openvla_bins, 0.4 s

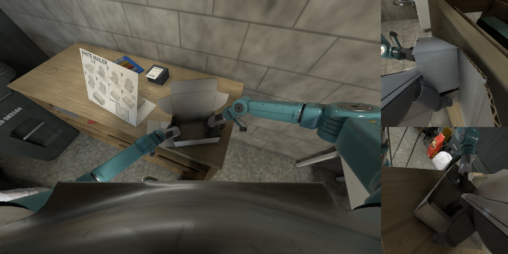R 133 11 702, 12 41 91, -99 5 11, 46, tips 15 17 124, 21 77 125, 4 78 125. L -96 -8 707, -9 -43 90, -99 10 -5, 0, tips 13 -36 125, 23 -47 124, 5 -50 122. Base. Head 0 60. Camera 640, 0 -51 -86

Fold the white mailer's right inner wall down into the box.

128 130 133 132 112 123 122 128 128 128 129 129 129 128 127 128 128 128 128 128 128 128 0 128 128 128 128 128 128 128 128 128 128 128 128 128 128
